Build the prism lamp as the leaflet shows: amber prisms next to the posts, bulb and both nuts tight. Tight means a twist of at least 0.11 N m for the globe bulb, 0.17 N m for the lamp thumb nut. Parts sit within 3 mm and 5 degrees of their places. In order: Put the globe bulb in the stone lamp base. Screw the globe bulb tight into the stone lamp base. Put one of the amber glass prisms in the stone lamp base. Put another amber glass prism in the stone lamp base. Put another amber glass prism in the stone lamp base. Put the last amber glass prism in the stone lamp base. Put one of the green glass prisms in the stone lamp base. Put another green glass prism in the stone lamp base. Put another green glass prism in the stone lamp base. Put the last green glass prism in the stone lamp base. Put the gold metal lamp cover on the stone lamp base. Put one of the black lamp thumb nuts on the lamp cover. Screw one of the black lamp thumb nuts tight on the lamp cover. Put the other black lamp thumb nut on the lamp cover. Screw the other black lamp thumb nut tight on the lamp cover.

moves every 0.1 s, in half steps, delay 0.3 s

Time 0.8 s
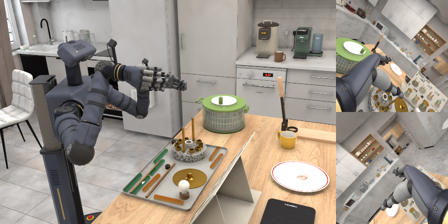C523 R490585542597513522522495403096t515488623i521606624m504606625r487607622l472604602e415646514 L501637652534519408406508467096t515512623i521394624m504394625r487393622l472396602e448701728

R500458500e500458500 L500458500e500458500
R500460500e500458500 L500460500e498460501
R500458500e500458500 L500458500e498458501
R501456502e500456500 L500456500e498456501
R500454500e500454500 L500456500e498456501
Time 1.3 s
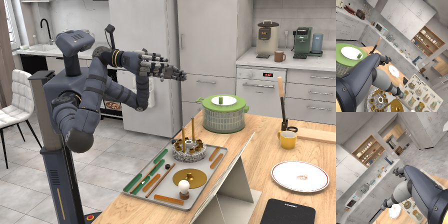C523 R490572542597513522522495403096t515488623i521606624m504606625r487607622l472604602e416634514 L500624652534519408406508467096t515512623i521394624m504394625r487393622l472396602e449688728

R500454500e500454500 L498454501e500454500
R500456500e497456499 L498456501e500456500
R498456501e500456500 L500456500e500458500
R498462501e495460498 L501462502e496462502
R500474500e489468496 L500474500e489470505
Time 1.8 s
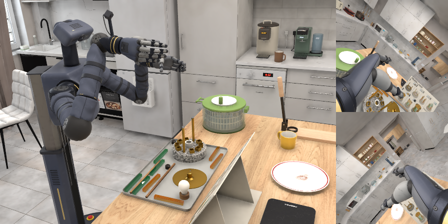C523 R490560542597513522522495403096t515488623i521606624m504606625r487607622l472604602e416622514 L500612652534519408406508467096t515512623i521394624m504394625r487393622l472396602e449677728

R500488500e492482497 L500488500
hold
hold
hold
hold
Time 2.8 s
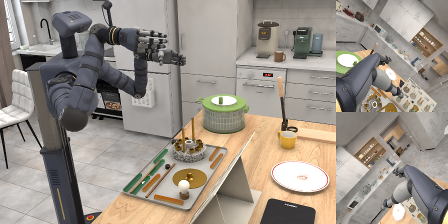C523 R490553542597513522522495403096t515488623i521606624m504606625r487607622l472604602e415613514 L500606652534519408406508467096t515512623i521394624m504394625r487393622l472396602e448668729

L497498495 B500500445
R495500496 L497498495 B500500437
B500500430
B500500425
R498498501 B500500423
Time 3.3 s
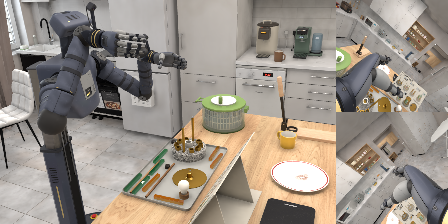C523 R473553525599513507508495400096t515488623i521606624m504606625r487607622l472604602e398613509 L500605632520519404402508482096t515512623i521394624m504394625r487393622l472396602e457668718

L499500498 B500500425
B500500428
B500500434
B500500442
L502500504 B500500453
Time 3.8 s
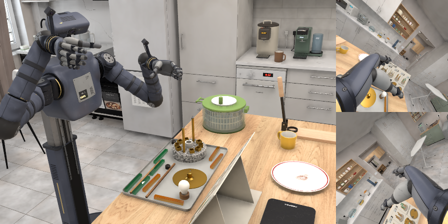C523 R436553501597513480480495402096t515488623i521606624m504606625r487607622l472604602e359613506 L491606597493519402401508509096t515512623i521394624m504394625r487393622l472396602e473668691

R503500502 B500500465
L502500504 B500500479
R505500503 L502500504
L504500505
R505498503
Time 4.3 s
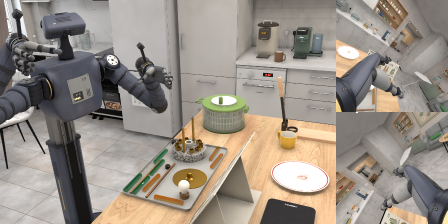C523 R408553491592513463463495407096t515488623i521606624m504606625r487607622l472604602e331613511 L479605576475519405404508527096t515512623i521394624m504394625r487393622l472396602e480668670

hold
hold
hold
hold
hold
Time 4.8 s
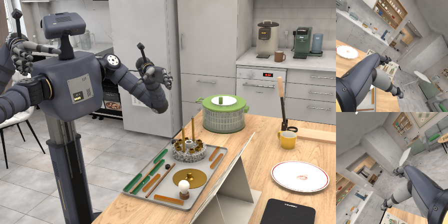C523 R408553492592513462463495407096t515488623i521606624m504606625r487607622l472604602e330613512 L480606576475519405404508527096t515512623i521394624m504394625r487393622l472396602e480668669

hold
E510501
E535502
E569504
E601505
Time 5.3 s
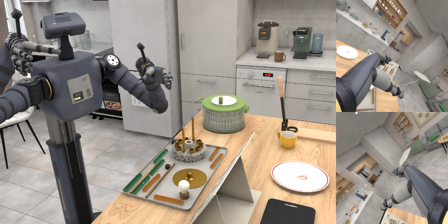C523 R408553492592513462463495407096t515488623i521606624m504606625r487607622l472604602e330613512 L480606576475519405404508527096t515512623i521394624m504394625r487393622l472396602e480668669

E621506
E624506
E608506
E577504
hold
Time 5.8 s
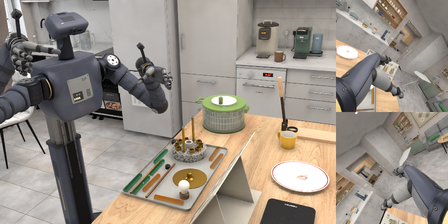C523 R408553491592513462463495407096t515488623i521606624m504606625r487607622l472604602e330613512 L480606576475519405404508527096t515512623i521394624m504394625r487393622l472396602e480668669

hold
hold
hold
hold
hold
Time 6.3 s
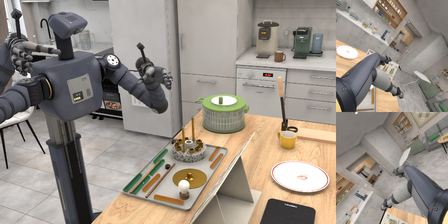C523 R408553491592513462463495407096t515488623i521606624m504606625r487607622l472604602e330613512 L480606576475519405404508527096t515512623i521394624m504394625r487393622l472396602e480668669

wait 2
Li501500500r500508501l500501501
Li502500500m501500500r500538496l502520507
Lm502500500r502563471l505552499
Li502500500r502555450l507563471
Lr502528451l505543452
Lr501505472
Ll501500484
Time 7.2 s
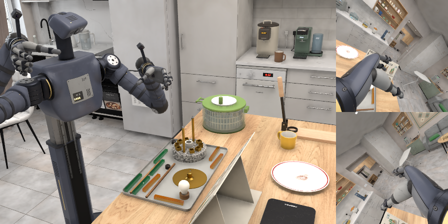C523 R408553491592513462463495407096t515488623i521606624m504606625r487607622l472604602e330613512 L480606576475519405404508527096t515512623i523395624m505394625r487432617l473418609e480668669

Lr500500497l501500498
L503508495503502497500t500492501i500511501m500508500r500500498l500499497
L507524488511504493500t500488501i500515501m500512500l500499497
L514544476520506489500t500488501i500513500m500512500
L520560466527508485500t500488500i500511500m500512500
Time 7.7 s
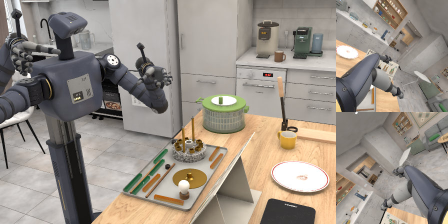C523 R408553491592513462463495407096t515488623i521606624m504606625r487607622l472604602e330613512 L480606576475519405404508527096t515512623i524395624m506394625r490460568l479462563e480668669

L525574459532510481500t500488500i500505500m500512500
L526582454536510479500t500494500i500506500m500505500
L527584452538510478500t500495500m500505500
L525584452538512480500t500494500i500504500l500500499
L525584452538510480500t500498500i500501500
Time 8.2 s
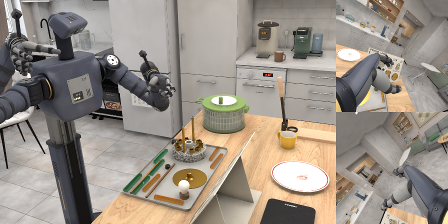C523 R408553492592513462463495407096t515488623i521606624m504606625r487607622l472604602e330613512 L483619569472540413407513535067t515495624i524414625m506412625r490460566l479461560e482666671

L525584450538510480500t500494500i500503500m500503500r500500499
L525584450540508480500t500502500i500499500m501500500r501500500
L525584450540508480500r500500501l501500500e507472453
L525584450539506482500t500503500r500500501e503472448
L525586450539504482500
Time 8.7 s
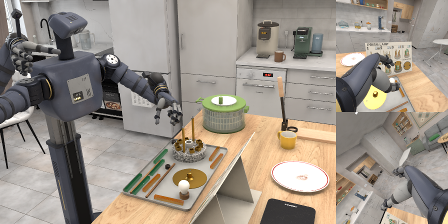C523 R408553492592513462462495407096t515488623i521606624m504606625r487607622l472604602e330613512 L491643557475572436415515550056t515488624i524418625m506417625r490460566l478461559e486660666

L524586449541504481500
L522586449541504481500
L522584449539504482500
L519580454535504485500
L515564463530502486500
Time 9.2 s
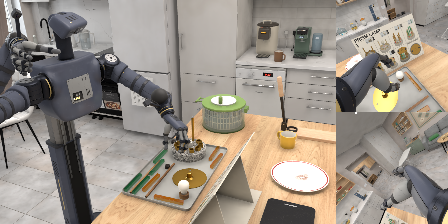C523 R408553492592513462462495407096t515488623i521606624m504606625r487607622l472604602e330613512 L498668544487594468420509560058t515490624i524417625m507416625r490460566l479461559e485653650

L510544475520502489500
L506524484511500493500
L503510495503500497500
L500502500
hold
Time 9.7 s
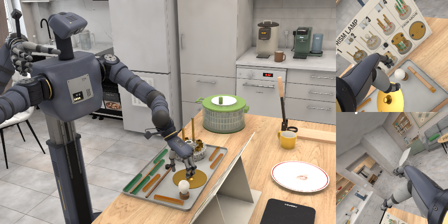C523 R408553491592513462462495407096t515488623i521606624m504606625r487607622l472604602e330613512 L503686535499600498423500564058t515490624i524417625m507416625r490460566l479461559e477647632

hold
hold
L503518495
L508536490
L506544492
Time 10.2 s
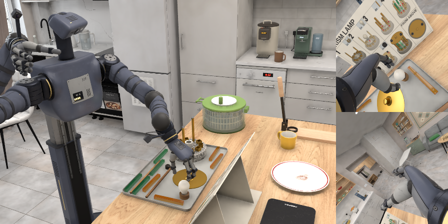C523 R408553492592513462463495407096t515488623i521606624m504606625r487607622l472604602e330613512 L503688534500600500423500564058t515490624i524417625m507416625r490460566l479461559e476647630

L505542495
L501540498
L500536500
L500534502
L500528502
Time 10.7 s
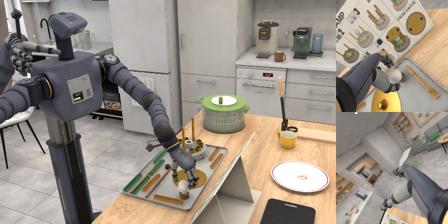C523 R408553491592513462463495407096t515488623i521606624m504606625r487607622l472604602e330613512 L505698532500600500423500564058t515490624i524417625m507416625r490460566l479461559e473649628

L500516500
hold
hold
hold
Lt500495500i500505500m500505500
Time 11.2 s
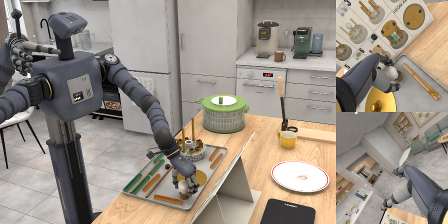C523 R408553491592513462463495407096t515488623i521606624m504606625r487607622l472604602e330613512 L505704532500600500423500564058t515490624i524417625m507416625r490460566l479461559e471651628

hold
Lt500495500i500505500m500505500
Lt500496500i500505500m500505500
Lt500496500i500505500m500505500
Lt500496500i500505500m500505500
Lt500496500i500505500m500505500
Lt500496500i500505500m500505500
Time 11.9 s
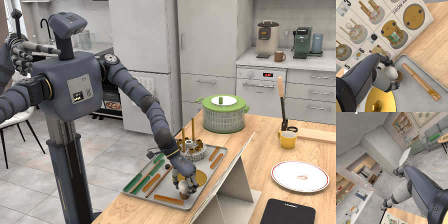C523 R408553491592513462463495407096t515488623i521606624m504606625r487607622l472604602e330613512 L505704532500600500423500564047t515484624i524422625m507422625r490460566l479461559e471651628

Lt500496500i500505500m500505500
Lt500496500i500505500m500505500
Lt500496500i500505500m500505500
Lt500495500i500505500m500505500
Lt499500500i500505500m500501500
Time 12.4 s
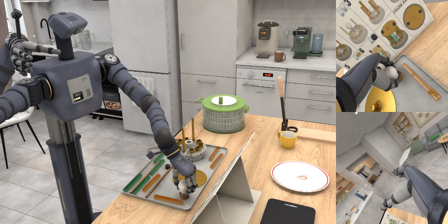C523 R408553491592513462463495407096t515488623i521606624m504606625r487607622l472604602e330613512 L505704532500600500423500564033t515479624i524431625m507430625r490460566l479461559e471651628

Lt500498500i500501500m500502500
Lt500493498i499502499m499504498r500500499
Lt501488498i499503499m499506498r500500497l500500498
Lt501486497i499505498m499506497
Lr500500497l501500497
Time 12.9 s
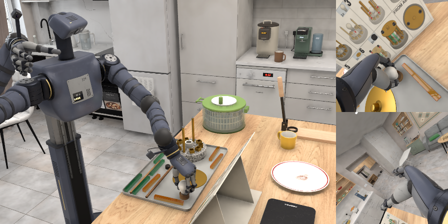C523 R408553491592513462463495407096t515488623i521606624m504606625r487607622l472604602e330613512 L505704532500600500423500564028t515478625i524436626m507433626r490460566l479461559e471651628

L500490500i499506498m500507497r500500497e506490499
L500474500m500507498r500500497l501500498e513484501
L505456503500498500500r500500497l500500498
L510446506500496500500
L528438512500490500500r500500497l500500498
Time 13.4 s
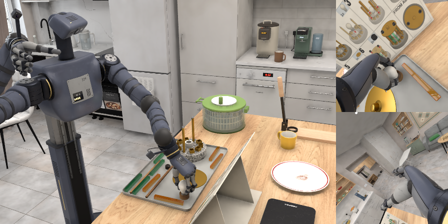C523 R408553491592513462463495407096t515488623i521606624m504606625r487607622l472604602e330613512 L505704532500600500423500564025t515475624i524436625m506434625r490460563l479461556e471651628

L553436524500482500500
L571436536500474500500r500499497l500499498
L577436542500470500500
L571440554502468500500
L561450571501468498500r499499499l500499499
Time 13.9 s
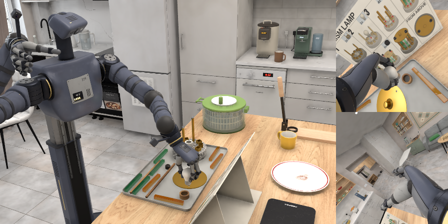C523 R408553491592513462463495407096t515488623i521606624m504606625r487607622l472604602e330613512 L511689535500600499418500558025t515475624i523436625m506434626r490460559l479460553e476645629

L546464585500468498500
L531482599500468498500e539514571
L521490606500470500500t500488498r500498499l500499499e537516579
L515498610502472500500
L511500609502472500500
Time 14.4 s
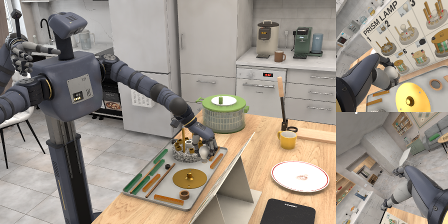C523 R408553491592513462463495407096t515488623i521606624m504606625r487607622l472604602e330613512 L528675551501600500405501532025t515475624i523436625m506434626r490459557l478459552e484640637

L509502607502472500500
L509502607500470500500
L505502610500470500500
L490502608502470500500e507510575
L470502600502470500500e503510569
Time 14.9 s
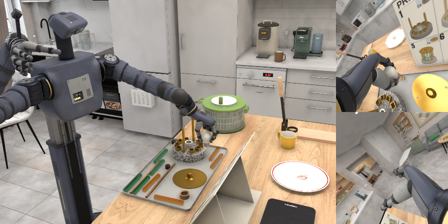C523 R408553491592513462463495407096t515488623i521606624m504606625r487607622l472604602e330613512 L533674580503600500400503505025t515475625i523436625m506434626r490457556l478458551e492646659

L449500585502470501500e498512556
L438500565502474501500e510480549
L434502550502478500500e527430549
L439518546502480501500e525426543
L450534539501482504500e513452528
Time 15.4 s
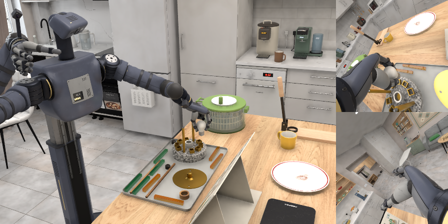C523 R408553492592513462463495407096t515488623i521606624m504606625r487607622l472604602e330613512 L528674607504600500403504477025t515475625i523436625m506434626r490457556l478458551e493650678

L469542522e505476513
L487538505500498502500e503488503
L498524500t499488497e502492500
hold
hold
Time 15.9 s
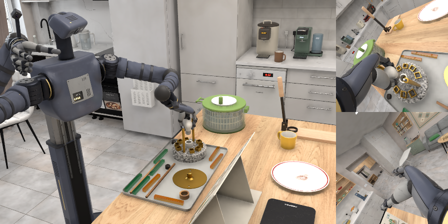C523 R408553492592513462463495407096t515488623i521606624m504606625r487607622l472604602e330613512 L514679618504600501408504462025t515475625i523436625m506434626r490457556l478458551e497637687

hold
L500500500
hold
hold
hold
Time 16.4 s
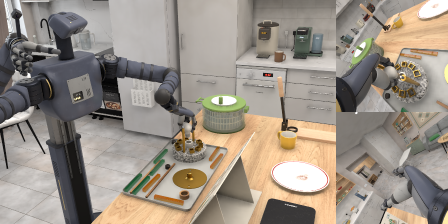C523 R408553492592513462463495407096t515488623i521606624m504606625r487607622l472604602e330613512 L514682618504600502408504462025t514475624i523436625m506434626r490457556l478458551e498636687

L503512495503500503500
L506524492504500507500
L505526495
L501520498500498502500
L500516500t501488497
L500516500500500500500
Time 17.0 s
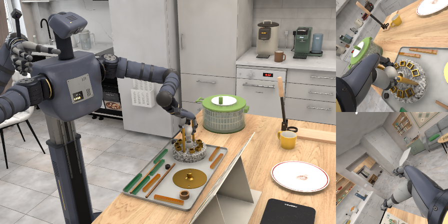C523 R408553492592513462463495407096t515488623i521606624m504606625r487607622l472604602e330613512 L515686617500600503408502462025t514475624i523436625m506434626r490457556l478458551e497637686

L500514500
L500512500
L500508500
hold
L498500500
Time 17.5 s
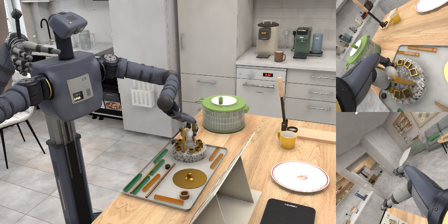C523 R408553492592513462463495407096t515488623i521606624m504606625r487607622l472604602e330613512 L515690617500600504408501461025t514474624i523436625m506434626r490457556l478458551e497639685

hold
Lt501491498i500504499m500506498
Lt500497500i500502500m500502500
Lt500501500i500499500m500499500
Lt500502500i500498500m500498500
Lt500503500i500497500m500497500
Lt500504500i500496500m500496500
Lt500511500i500487500m500487499r500502504l500502503
Lm500489499r500501504l500501503
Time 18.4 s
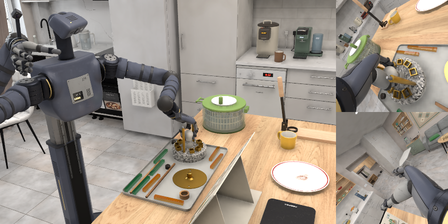C523 R408553492592513462463495407096t515488623i521606624m504606625r487607622l472604602e330613512 L515691617500600504408501461029t515476624i524433625m506431626r490457556l478458551e497639686

Li500491500r500502507l501502506
Ll501501503
Lr500500504
Li500499500r500500502l500500502
L500498500502500501500r500500502
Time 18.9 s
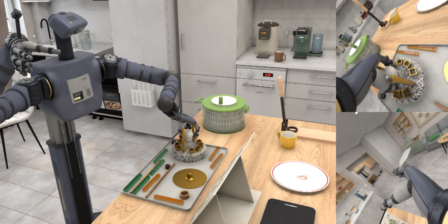C523 R408553491592513462463495407096t515488623i521606624m504606625r487607622l472604602e330613512 L515691617500600504408501461052t514487624i524420625m506419625r490459561l478460555e497639685

L500488500507500504500r500500502e506484490
L500478500512498507500r500500502l500500502e510474481
L502476500512494507500e510468475
L500482500510486506500e508472473
L500492500505474503500l501501501e507470471
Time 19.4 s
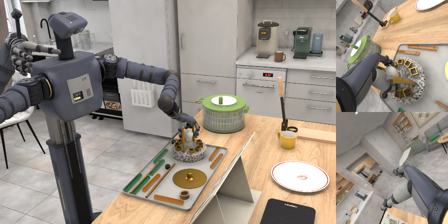C523 R408553492592513462463495407096t515488623i521606624m504606625r487607622l472604602e330613512 L515689617498600507408501461053t514488624i524419625m506419625r490459565l478460558e497638684

L500500502502466501500e503484472
L502502501500470500500e502488475
L500502500500478500500
L500500500500488500500
L500500500
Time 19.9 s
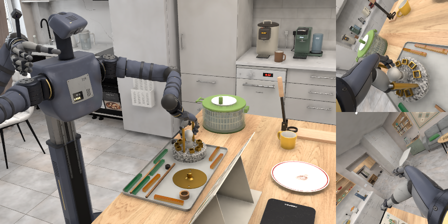C523 R408553491592513462463495407096t515488623i521606624m504606625r487607622l472604602e330613512 L515686617492599512418500443053t514488624i524419625m506419625r490459566l479461560e499631678

hold
hold
Lt501495500i500505500m500505500
hold
Lt500495500i500505500m500505500
Lt500496500i500505500m500505500
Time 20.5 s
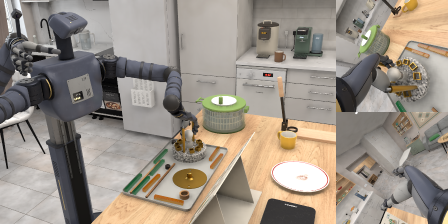C523 R408553492592513462463495407096t515488623i521606624m504606625r487607622l472604602e330613512 L515687617491599511422500437053t514488624i524419625m506419625r490459566l479461560e499631675

Lt500496500i500505500m500505500
Lt500496500i500505500m500505500
Lt500498500i500501500m500501500
Lt500493499i499503499m500503499r500500498l500499498
Lt501487498i499505499m500505498r500500497l500500497
Lt501485497i499507499m500507498l501500497
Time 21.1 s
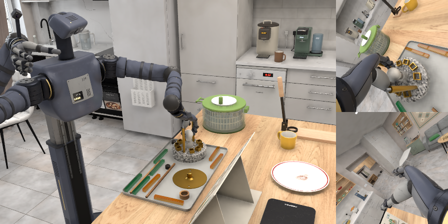C523 R408553492592513462463495407096t515488623i521606624m504606625r487607622l472604602e330613512 L515687617491599511422500437040t515482625i524427626m506426626r490459566l479461560e499631675

L498500500500510500500t501485497i499508499m500508498r500500497l501500497e503482505
L498500500500528500500t501485497r500500497e505474513
L500500500500548500500i499508498l500500498
L498500500500566500500m500508498r500500497l500500498
L498500500500578500500
L498500500500582500500r500500497l500499498
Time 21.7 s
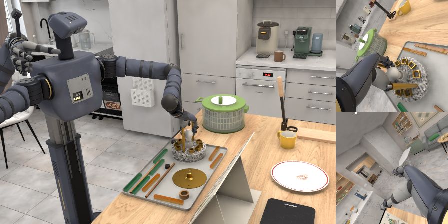C523 R408553491592513462463495407096t515488623i521606624m504606625r487607622l472604602e330613512 L515687617493599512414500449037t515480624i524428626m506427625r490460562l479461555e500628677

L498500500498580500500e493480572
L499500502498580500500
L499500502500582500500t500485497r500499498l500499498
L499500502500582500500
L499500502498580500500e480482567
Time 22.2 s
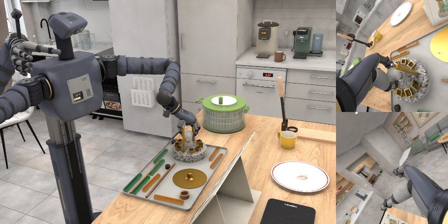C523 R408553491592513462463495407096t515488623i521606624m504606625r487607622l472604602e330613512 L515687617502599514402500518037t516480624i524428625m506427625r490460558l479460553e499624692

L500500502498580500500r499499499l500499499
L500500502498580500500
L501500504500578502500
L500500502500570502500t499485497r500498500
L502500501498558500500
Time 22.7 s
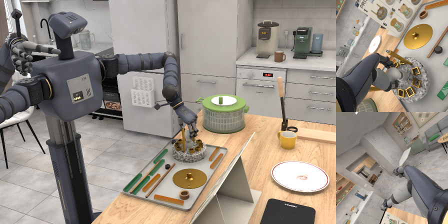C523 R408553492592513462463495407096t515488623i521606624m504606625r487607622l472604602e330613512 L515687617512599509440500580037t515480624i524428625m506427625r490459556l478459551e495619710

L502498501498540500500
L502498501498518500500
hold
hold
L502498500500498500500t500488498i500506499m500506498
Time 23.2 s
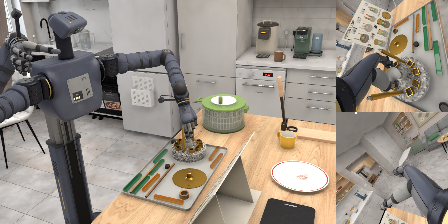C523 R408553492592513462463495407096t515488623i521606624m504606625r487607622l472604602e330613512 L515687617514599502488500599037t515480624i524428625m506427625r490457556l478458550e492617716

L502500500500494500500t500496500i500502500m500502500
L502500500500478500500t500501500i500499500m500499500
L502500500500460502500t500502500i499498500m500498500
L500500500502440501500t500503500i499497500m500497500
L500500498500426500500t500504500i500496500m500496500
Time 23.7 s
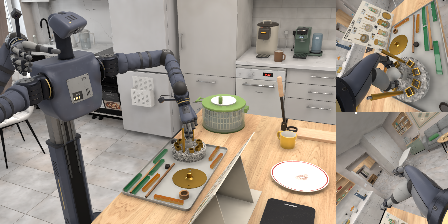C523 R408553492592513462463495407096t515488623i521606624m504606625r487607622l472604602e330612512 L515687617514599502485500599038t515481625i524428625m506427626r490457556l478458550e492617716

L501500498500418498500t500504500i500494500m500495500r500500503l500501501
L501500498500416498500i500496500r500502506l501502505
L501500498500416500500r500501504l500502504
L501500498500416500500r500502505l501501506
L501500498502416500500r500502503l500501504
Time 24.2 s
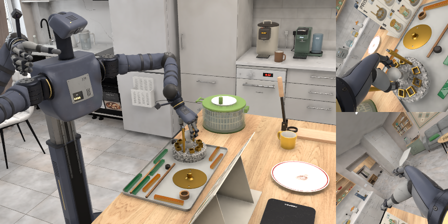C523 R408553492592513462463495407096t515488623i521606624m504606625r487607622l472604602e330612512 L515687617509599510425500566050t515486625i524421625m506421626r490457559l478459552e495621708

L500502500502418501500r500502503l501500504e516506417
L500502500502418501500r500500502l500500502
L500500500502420501500r500500502
L498502500502432501500l500500501e503510439
L499500502502448501500
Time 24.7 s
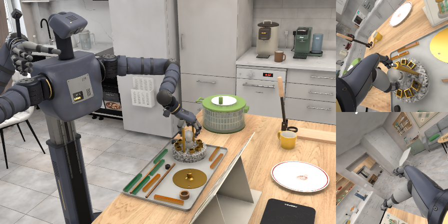C523 R408553491592513462463495407096t515488623i521606624m504606625r487607622l472604602e330613512 L515687617501599513400500504051t515487625i524421625m506420626r490460564l479461558e499625693

L500500502500472500500e501494473
L498500500500490500500
hold
hold
Lt500496500i500504500m500505500
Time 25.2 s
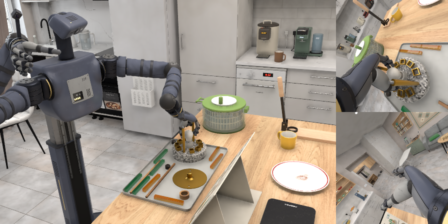C523 R408553491592513462463495407096t515488623i521606624m504606625r487607622l472604602e330613512 L515687617495599512409500458051t515487625i524421625m506420626r490460566l478461560e500626680

Lt500495500i500505500
Lt500495500i500505500m500505500
Lt500495500i500505500m500505500
Lt500496500i500505500m500505500
Lt500501500i500502500m500501500
Lt500495499m500503499
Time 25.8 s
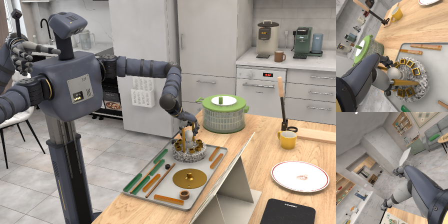C523 R408553491592513462463495407096t515488623i521606624m504606625r487607622l472604602e330613512 L515687617494599513409500458042t515483625i524425625m506425626r490460566l478461560e500626680

L500500500t501489498i499504499m500505498r500500497l500500497
L500500500500504500500t501484497i499506499m500507498l501500497
L500500500500520500500m500507498r500500497
L500498500500538500500t501485497i500507499m500508498r500500497l501499498
L500498500500560500500l501499498
L500500500500576500500r500500497l500500498
L498498500500582500500t500485497r500500497l500500498e493478572
